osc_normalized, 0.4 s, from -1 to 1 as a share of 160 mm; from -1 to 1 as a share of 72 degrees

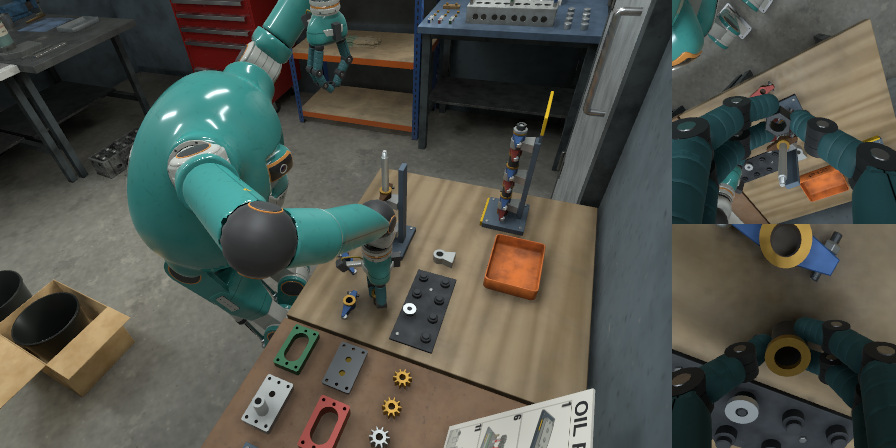R 394 -269 23, -1 1 -100, -18 98 1, 13, tips 0 -15 145, 12 15 146, -12 14 146. L 295 57 373, -1 0 -100, 76 65 -1, 7, tips 0 12 145, 12 -12 146, -12 -14 147. Base. Camera 430 -844 780, -14 72 -68, 99 9 -10

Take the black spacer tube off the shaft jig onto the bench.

[-0.002, -0.002, 0.002, 0.000, 0.000, 0.000, 1.00, 0.000, -0.070, 0.029, 0.000, 0.070, 0.025, 0.000, 0.052, 0.018, 0.000, 0.000, 0.000, 0.000, 0.000, 0.000, 1.00, 0.000, 0.000, 0.000, 0.000, 0.000, 0.000, 0.000, 0.000, 0.000, 0.000, 0.000, 0.000]
